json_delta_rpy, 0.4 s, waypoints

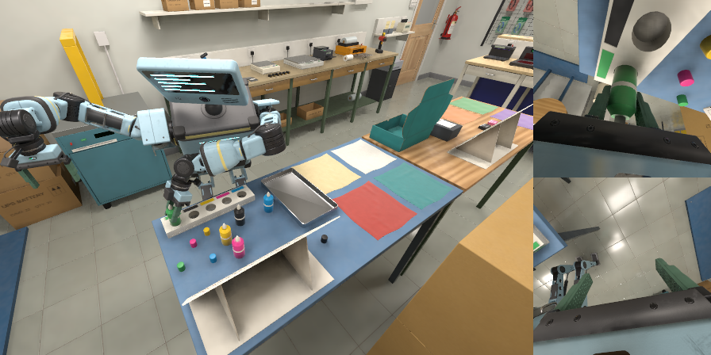R 302 -560 240, 0 0 -100, 0 -100 0, 110. L 410 -233 75, 22 -46 -86, 90 44 0, 39. Base. Camera 1089 -61 740, -75 22 -63, 29 96 -1

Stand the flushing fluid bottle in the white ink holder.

{"left": {"position": {"x": 0.2, "y": 0.0, "z": -9.5}, "grip": 0.30}, "base": {"forward": -0.1, "left": 0.2, "turn_left": 0.0}}
